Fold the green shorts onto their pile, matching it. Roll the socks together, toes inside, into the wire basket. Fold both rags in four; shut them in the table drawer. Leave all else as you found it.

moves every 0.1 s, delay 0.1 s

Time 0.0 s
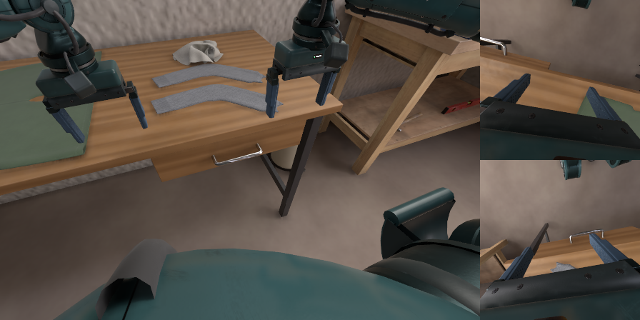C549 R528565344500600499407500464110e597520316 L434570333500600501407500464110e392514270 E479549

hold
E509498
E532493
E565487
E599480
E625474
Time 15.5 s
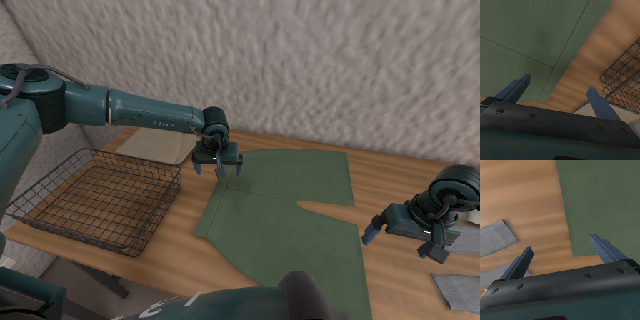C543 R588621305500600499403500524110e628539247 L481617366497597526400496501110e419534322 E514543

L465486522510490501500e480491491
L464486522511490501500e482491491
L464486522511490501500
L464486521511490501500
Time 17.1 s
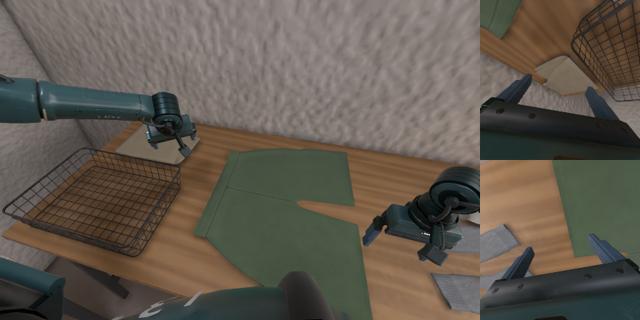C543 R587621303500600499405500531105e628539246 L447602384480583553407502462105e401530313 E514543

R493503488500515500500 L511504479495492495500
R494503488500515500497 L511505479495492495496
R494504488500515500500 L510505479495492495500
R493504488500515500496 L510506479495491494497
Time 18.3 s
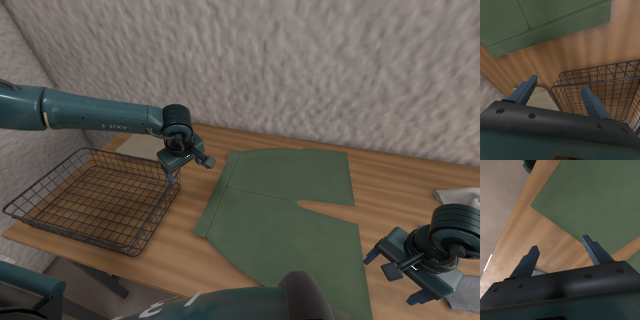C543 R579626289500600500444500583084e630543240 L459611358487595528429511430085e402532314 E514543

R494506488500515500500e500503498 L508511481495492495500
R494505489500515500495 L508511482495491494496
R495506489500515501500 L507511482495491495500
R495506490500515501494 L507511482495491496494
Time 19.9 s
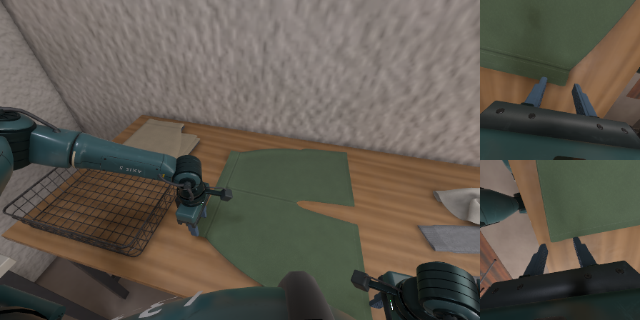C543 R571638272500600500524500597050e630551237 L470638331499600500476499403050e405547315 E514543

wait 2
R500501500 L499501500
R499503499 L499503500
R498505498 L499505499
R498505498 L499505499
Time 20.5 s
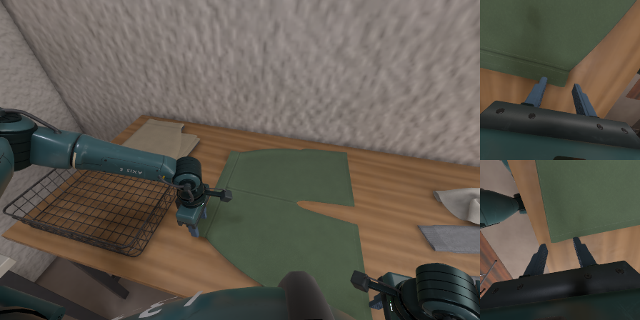C543 R570638272500600500524500597050e630552237 L469638331499600500475499403050e405548315 E514543

R499505498 L499505499
R499505498 L499505500501500499500
R499506498 L499505500
R499506499 L498505499
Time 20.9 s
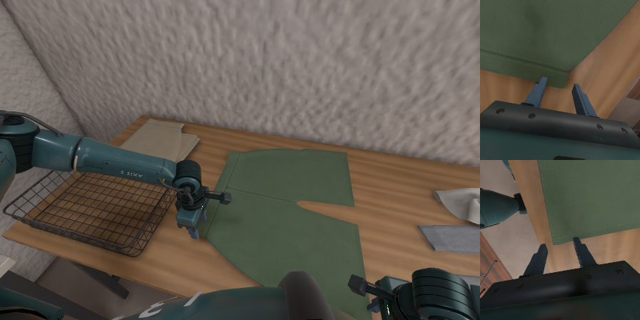C543 R570641271500600500524500597050e629553237 L469641330500600500475500403050e405549315 E514543

R499506499 L499506499
R499505499500501501500 L499506500
R499505499 L499506500
R499506499 L499506500
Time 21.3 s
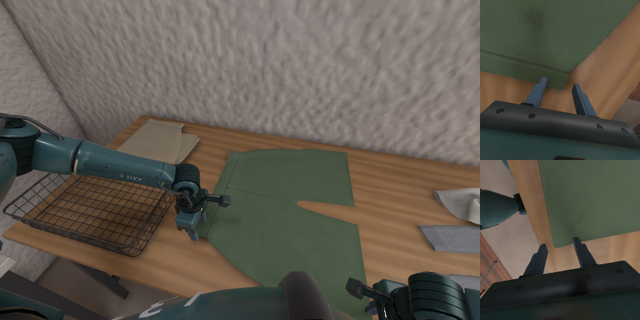C543 R569643270500600500525500597050e629554238 L469643330500600500475500403050e405550315 E514543

R499506499e498501505 L500506500
R500506500 L500505500
R500505501 L500506499
R500506500 L500506499
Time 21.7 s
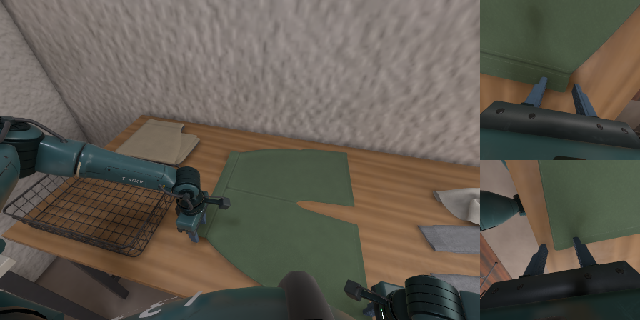C543 R569646270499600500525500597050e629555239 L468645330500600500475500403050e405551315 E514543

R500506500 L500506500
R500498500 L500500500
hold
hold
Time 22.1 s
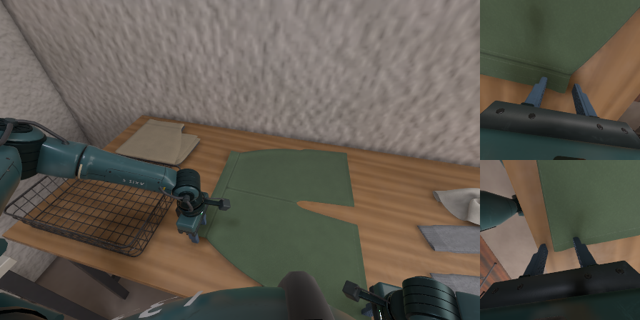C543 R569647270500600500525500597050e628556240 L468646330500600501475501403050e405552315 E514543

hold
R500500500
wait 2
R500501499 L500502499
R500503500
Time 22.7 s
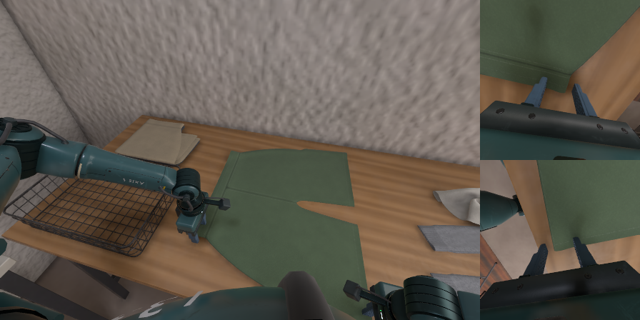C543 R569646270499600500525500597050e628555239 L468646330500600501475501403050e405552315 E514543

R500503500
R500503500 L500503500
hold
R500503500500500500500
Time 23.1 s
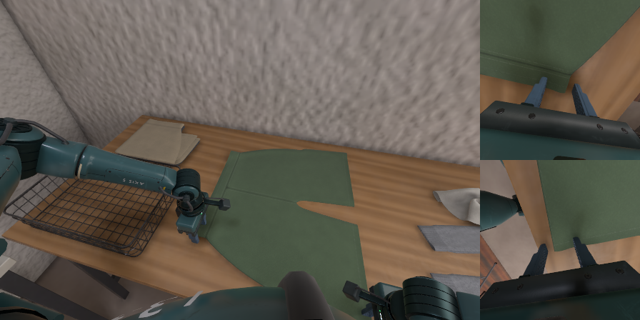C543 R569647270500600500525500597050e628556239 L468646330500600501476501403050e406552315 E514543

hold
R500502500500500500493 L500502499499500500494
hold
hold
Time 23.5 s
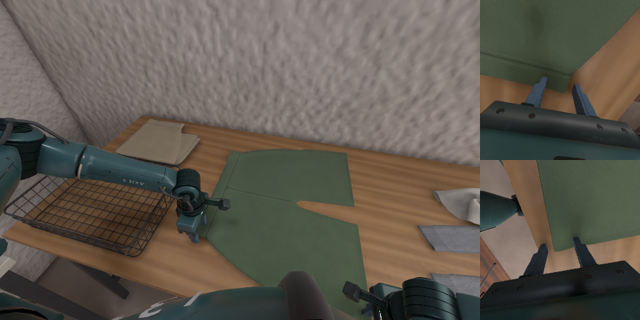C543 R569647270500600501525499597048e628556239 L468646330500600501476501403049e405552315 E514543

hold
R500502499499500500494 L499503499499500500494
hold
R500503498499500500491 L499503499499500501490
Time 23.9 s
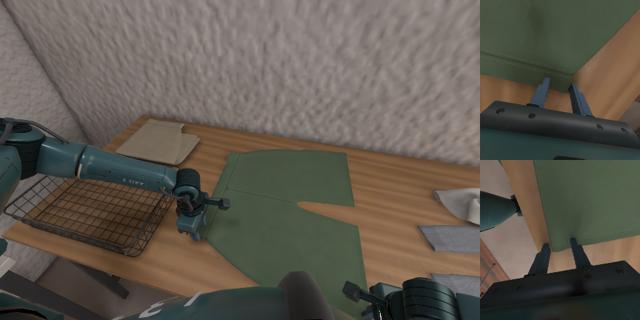C543 R569647270500600501525499597038e628556239 L469646330501600501476501403038e405552315 E514543

L499503499499500501490
R500502498
L499503498499500500503
R500503498498500501495 L499503498499500500495
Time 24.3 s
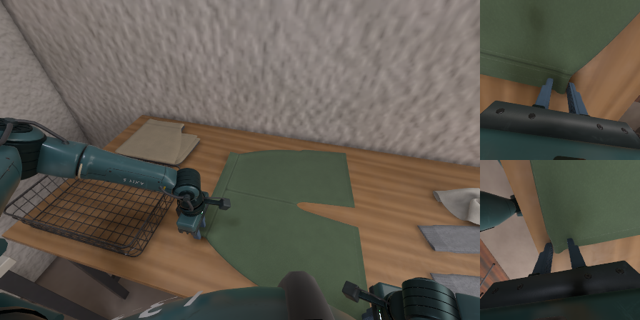C543 R569647270500600501525499597029e628556239 L469646331501600501476501403028e406552315 E514543

hold
hold
hold
R501502498499500500493 L498503498499500501493
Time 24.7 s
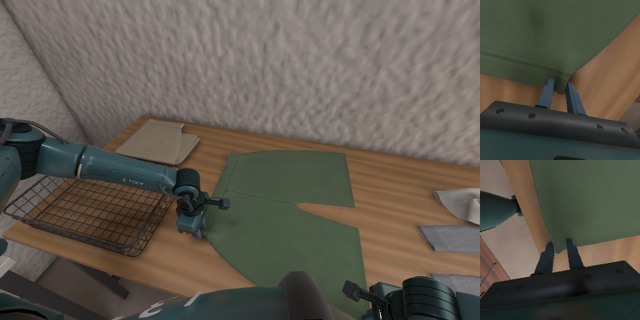C543 R569647270500600501525499597024e628556239 L469646330501600501476501403024e405552315 E514543

hold
R500503499
R500503499 L499503499
R500503499499500500493 L499503499499500501494
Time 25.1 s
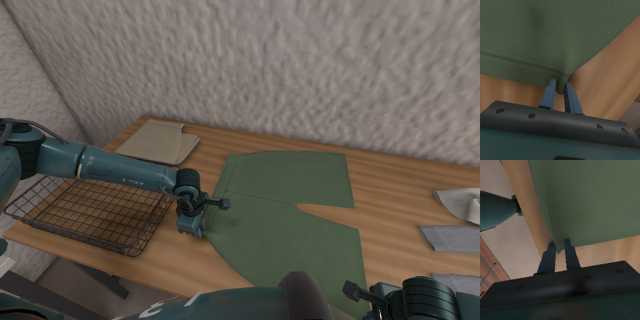C543 R569647270500600501525500597018e628556239 L469646330501600501475501403017e405552315 E514543

hold
hold
R501502498
R501503498500500500495 L499504499500500500494
L499503499
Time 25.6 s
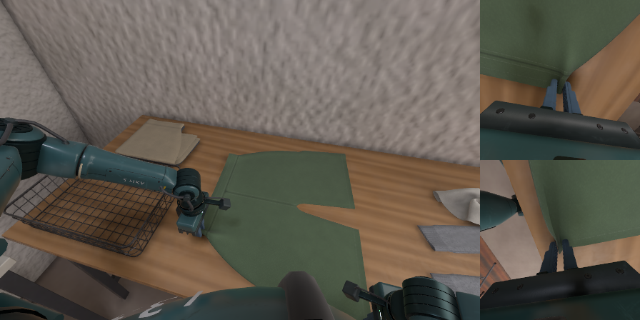C543 R569647270500600500525500597008e628556240 L469646330501600501476501403009e406552315 E514543

hold
R500502500
R500502500499500500500
L498503499
R501503500
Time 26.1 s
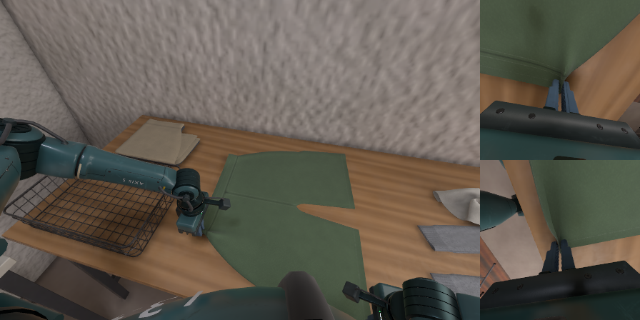C543 R569647270500600501525499597007e628556239 L469646330501600501476501403007e405552315 E514543

L499503499
R501502500
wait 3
R500503500
hold
hold
R501502500
hold
hold
R500503500
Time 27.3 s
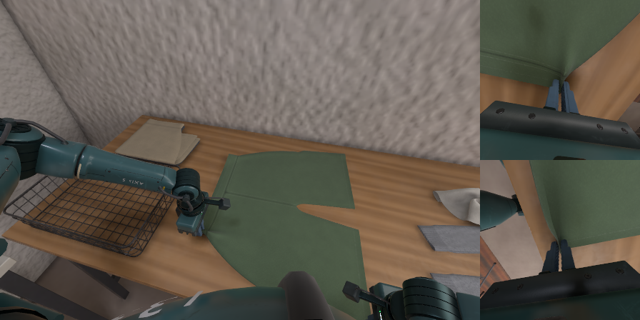C543 R569647270500600500525500597007e628556239 L469646330501600501476501403007e405552315 E514543

hold
hold
R501502500
L499504499
hold
R500503500 L499503499
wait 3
R501502500
hold
hold
R500503500
hold
hold
R501502500
hold
hold
R500503500
hold
hold
R501502500
hold
hold
R500503500
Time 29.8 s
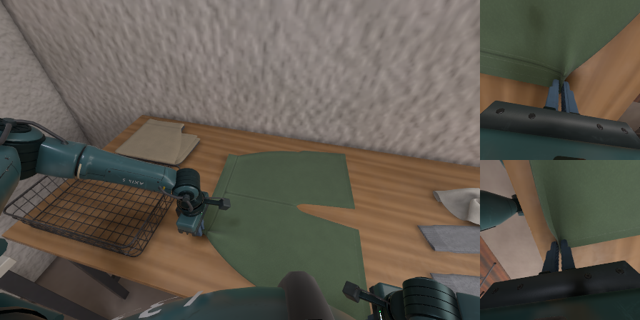C543 R569647270500600500525500597007e628556239 L469646330501600501476501403007e405552315 E514543

hold
hold
hold
R501502500
hold
hold
R500503500
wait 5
R501502500
hold
hold
hold
R501499499 L498501499499500501500
R501495499 L498498498
R501490499 L498494498
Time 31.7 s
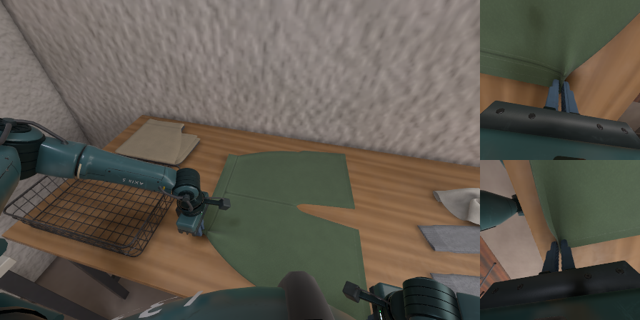C543 R569647270500600500525500597007e628556239 L469646330501600501476501403006e405552315 E514543

R500485499 L498490498
R500483498 L498488498499500501500
R500483498 L499489498
R501486499 L500491499
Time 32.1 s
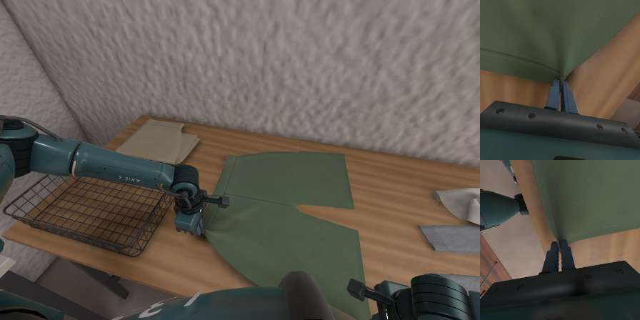C543 R569641269500600500525500597007e629553237 L468642329500600500476500403005e404550314 E514543

R500491499 L499493499
R500495499 L499496499
hold
hold
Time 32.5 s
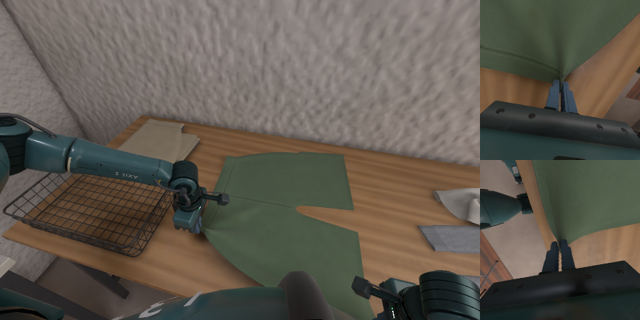C543 R569637269500600500525500597007e630552235 L468639329500600499476499403005e403549314 E514543

hold
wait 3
B494500500
B482500500
B468500500
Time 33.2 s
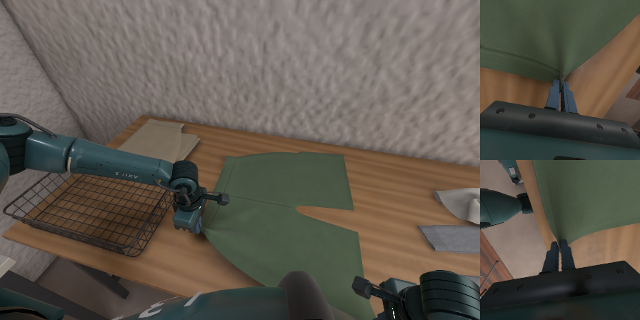C543 R569637269500600500525500597007e630551235 L468639328500600499476499403005e403549313 E514543

B456500500
B446500500
B439500500
B436500501
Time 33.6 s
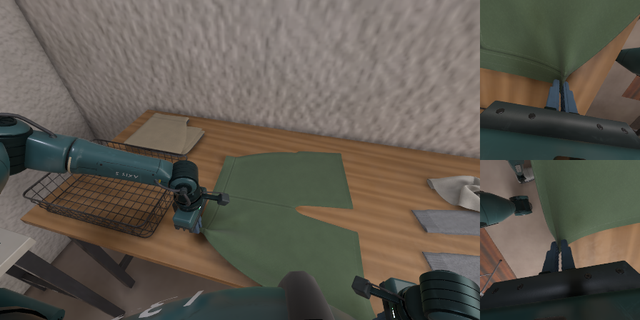C543 R569637269500600500525500597007e630551235 L468639328500600499476499403005e403549313 E514543

B436500501
B439500500
B445500500
B455500500
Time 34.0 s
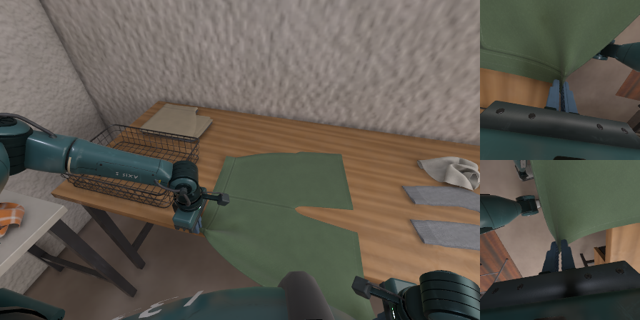C543 R569637269500600500525500597007e630552235 L468639329500600499476499403005e403549314 E514543

R501501501499500500500 B466500500
B480500500
hold
hold
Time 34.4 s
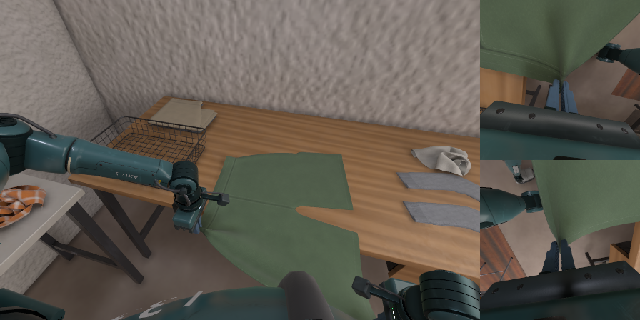C543 R570637269500600500525500597007e630552236 L468639329500600500476500403005e403549314 E514543

B500500500
hold
hold
hold
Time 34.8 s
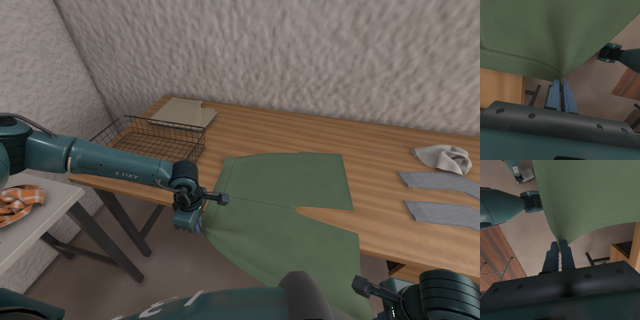C543 R569637269500600500525500597007e630551235 L468639329500600499476499403005e403549314 E514543

hold
hold
hold
hold
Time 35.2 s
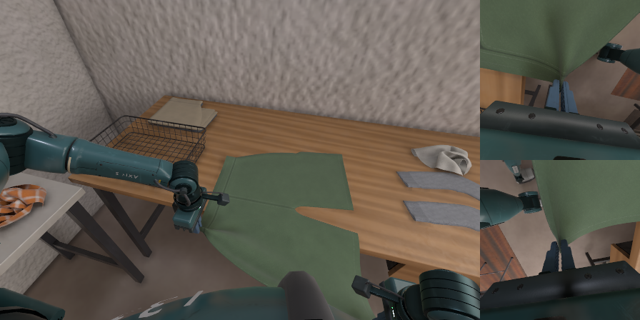C543 R569637269500600500525500597007e630552235 L468639329500600499476499403005e403549314 E514543

R500493502 L500497501
R501485504 L501493502
R502477508 L501489504
R502471511 L501487506
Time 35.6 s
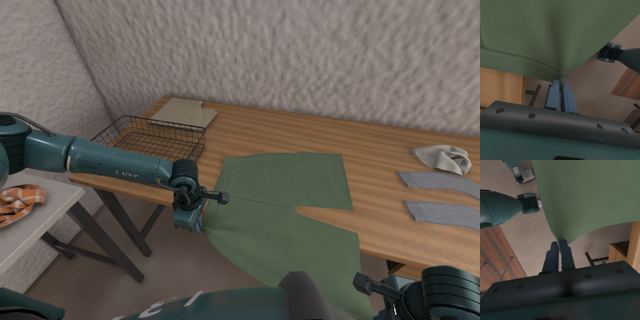C543 R570634270500600500525500597007e630550235 L468638329500600499476499403005e403548314 E514543

R502468513 L502486507
R502468514 L502485508
R503469515 L502485509
R503470516 L502485509500501500500
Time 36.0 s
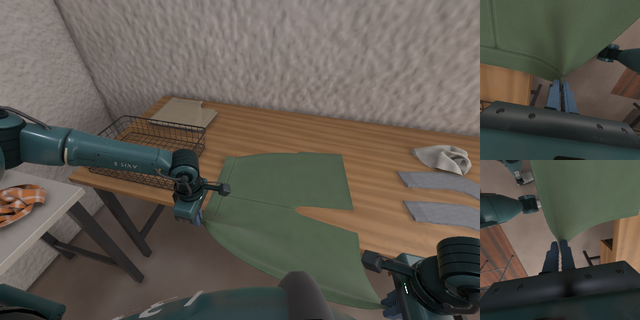C543 R570621275500600500525500597007e631546235 L469632332500600499476499403005e403546314 E514543

R504470518 L503485509
R504471519 L503485510
R505471520e499486509 L503485512
R505473521 L503485512
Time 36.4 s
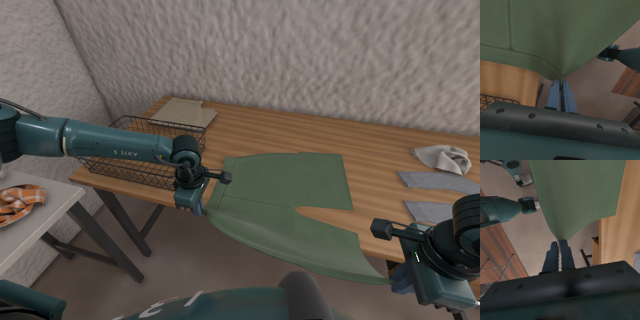C543 R572608283500600500525500597007e631541237 L470626336500600499475499403005e403543314 E514543

R505474522 L503485513
R506475523 L503486513
R506476525 L503487514
R506478527 L504488515e506492504
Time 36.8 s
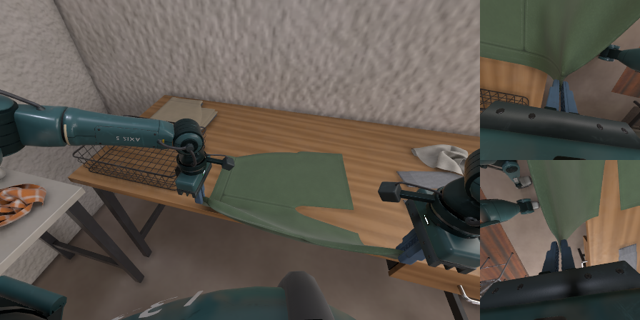C543 R574597292500600500525500597007e630536241 L471619341500600499475499403005e404540315 E514543

R506480528 L504489516
R508481528 L504489516501500500500
R508482529 L504490516
R507483530 L504491517
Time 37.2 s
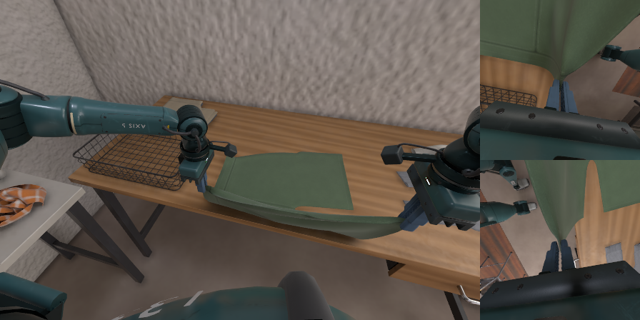C543 R577589304500600499525501597007e628533248 L473615347500600500475500403005e407538317 E514543

R507486531 L504493518
R508488532 L505494518
R508490533 L505494518
R508491533 L505495518
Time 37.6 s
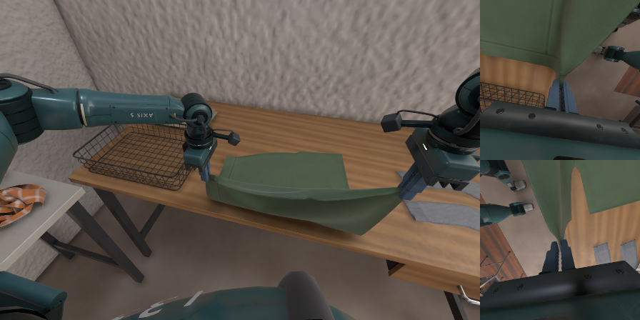C543 R580583317500600499525501597007e624531256 L475611355500600500475500403005e411537319 E514543

R508492533 L504496519
R508493533e486495521 L504497519
R508495533e485493520 L505498519
R509497534 L505498519
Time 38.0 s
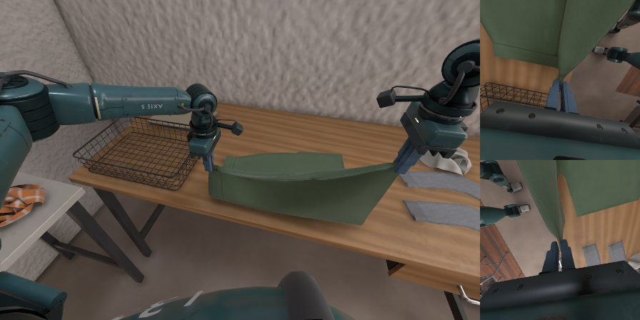C543 R584579331500600499525501597007e619530264 L477610363500600500475500403005e416537321 E514543

R509499534 L505500519
R508501534 L505500519
R508503534 L505502519
R508505533 L504502518
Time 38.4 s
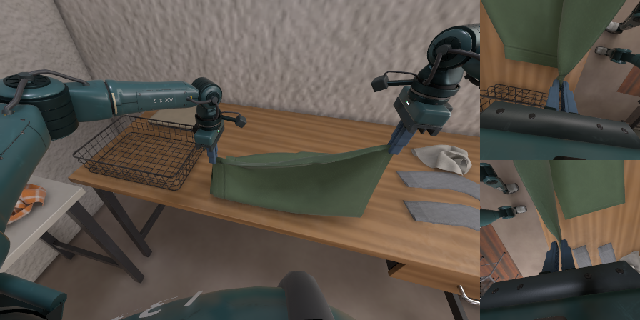C543 R587579345500600499525501597007e611529274 L479609370500600500475500403005e422538323 E514543

R507505527 L504503515
R505504519 L503502511
R503502510
L500500502
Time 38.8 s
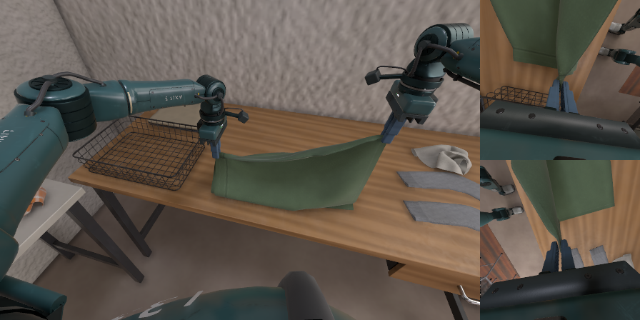C543 R590581356500600499525501597007e602530282 L481610377500600500475500403005e428540325 E514543

hold
L500500500
hold
hold
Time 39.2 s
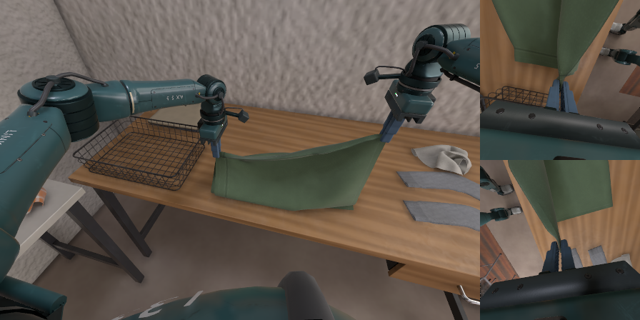C543 R590581357500600500525500597007e601530283 L481611377500600500475500403005e429540325 E514543

hold
hold
R500499499 L499500499 B501500500
R499499498 L499500498 B502500500
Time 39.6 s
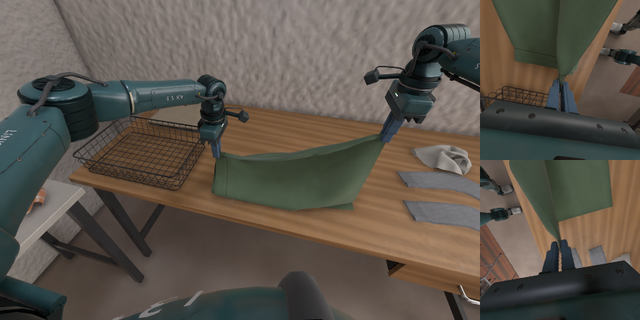C543 R590581357500600500525500597007e601530283 L481610377500600500475500403005e428540325 E514543

R499500497 L499500497 B503500500
R499500496 L499500496 B504500500
R500500495 L499500495 B505500500
R499500495 L499500495 B505500500
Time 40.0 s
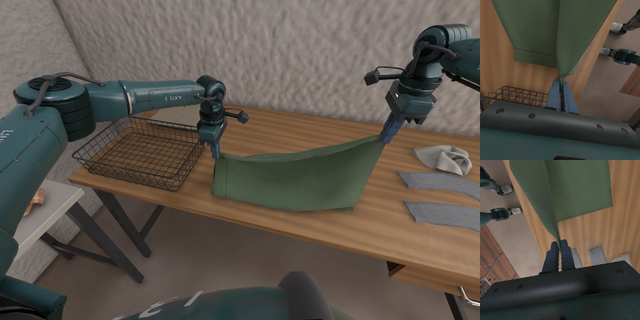C543 R590581356500600500525500597007e602530282 L480610376500600500475500403005e427540325 E514543

R498500494 L499500494 B506500500
R498499493 L498500493 B507500500
R498499492 L498500492 B509500500
R498500491 L498500491 B509500500
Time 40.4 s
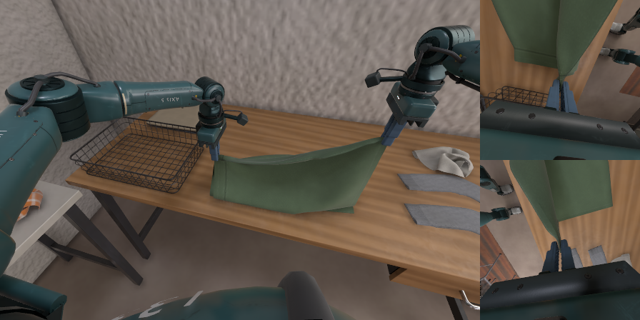C543 R589581354500600500525500597007e605530280 L480610374500600500475500403005e425539324 E514543

R498500490 L497500490 B510500500
R498500490 L497500489 B511500500
R497500489 L497499489 B512500500
R497500489 L497500489 B512500500
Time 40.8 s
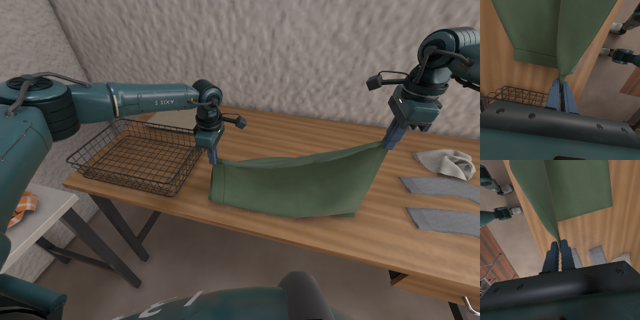C543 R588581350500600500525500597007e608530277 L479611369500600500475500403005e421539323 E514543

R497500487 L496500488e491494498 B513500500
R497499486 L496500486e491494498 B514500500
R497500486 L497500486e490497497 B514500500
R496500487 L497500486 B514500500
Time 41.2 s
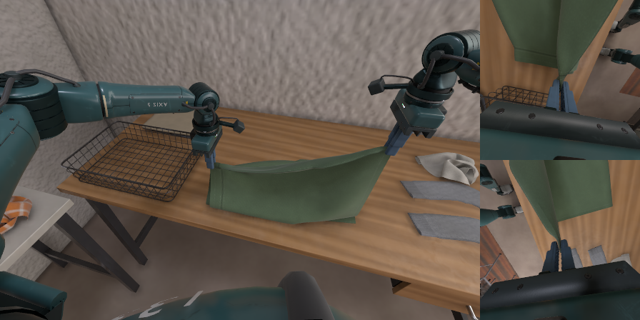C543 R587581344500600500525500597007e612530273 L477610364500600500475500403005e417537322 E514543

R496500485 L496500485 B515500500
R496499485 L496499485 B516500501
R497500485 L496500485499500500500 B517500501
R496500484 L496500484 B517500500
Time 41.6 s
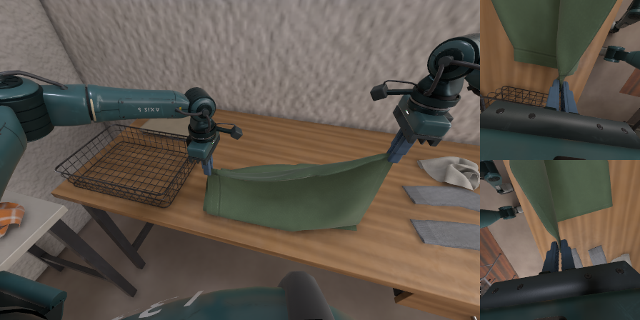C543 R585581338500600500525500597007e615530269 L476611358500600500475500403005e413537320 E514543

R496500483 L495500484 B517500500
R496500483 L496500483 B517500500
R496500483 L496500483 B517500500
R496500483 L496500483 B518500500
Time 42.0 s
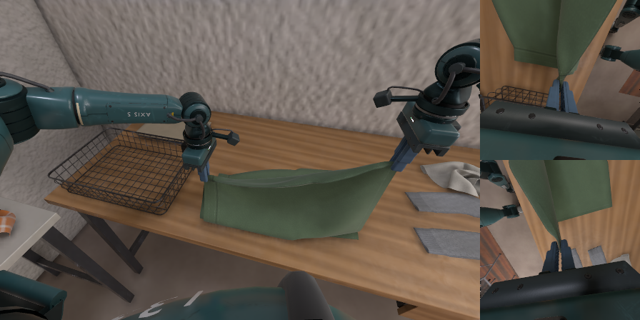C543 R584581332500600500525500597007e619530265 L474611351500600500475500403005e409537318 E514543

R496500483 L495500483 B518500500
R496500483 L495500483 B518500500
R495500483 L495500482 B518500500
R495500483 L496500482 B518500500
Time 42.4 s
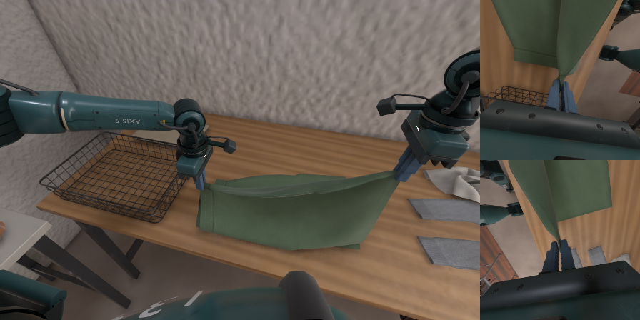C543 R582581324500600500525500597007e622530260 L472611344500600500475500403005e405537316 E514543

R496500483 L496500483 B518500500
R496500483 L496500483 B517500500
R496500483 L495500483 B517500500
R496500483 L495500483 B517500500
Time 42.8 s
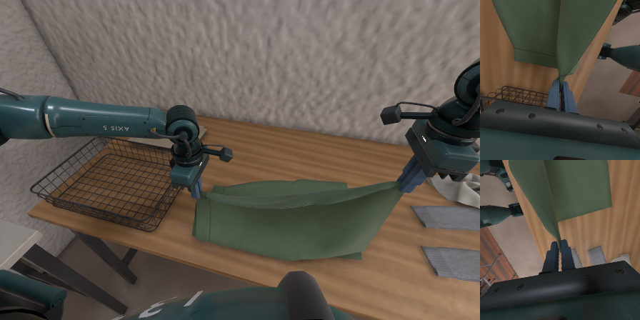C543 R580581317500600500525500597007e624531256 L470611337500600500475500403005e401537313 E514543

R496500483e504498491 L496500484 B518500500
R496500484e503497492 L496500484 B517500500
R496500485e504499491 L496500484 B517500500
R496500484e504501491 L496500484 B516500500
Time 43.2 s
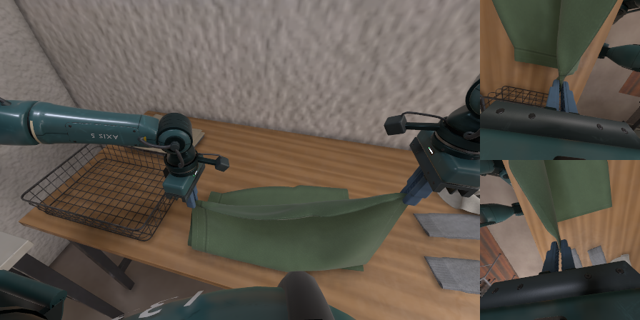C543 R578581310500600500525500597007e626531252 L469611330500600499475499403005e398537311 E514543

R496500485e503498492 L496499485 B516500501
R497501486e503499492 L497500486 B515500501
R496500486 L497500486e495497496 B514500500
R496499486 L496500487 B514500500
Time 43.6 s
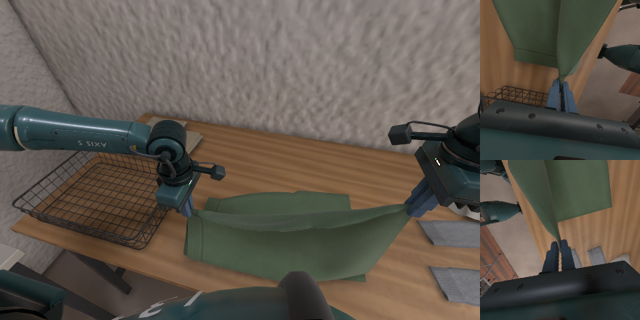C543 R577581304500600500525500597007e627530248 L467611324500600500475500403005e395537309 E514543

R497499487 L496500487 B513500500
R497500488 L497500488 B513500500
R497500489 L497500489 B512500500
R498500489 L497500489 B511500500
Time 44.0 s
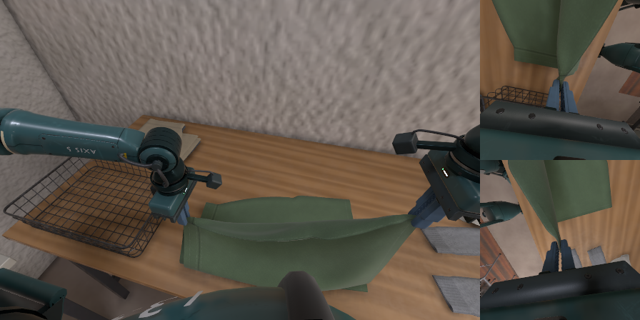C543 R575581299500600500525500597007e629530245 L466611318500600500475500403005e393536307 E514543

R498500490 L497500489 B510500500
R498500490 L498500490 B510500500
R498500491 L498500492 B509500500
R498500493 L498500493 B508500500
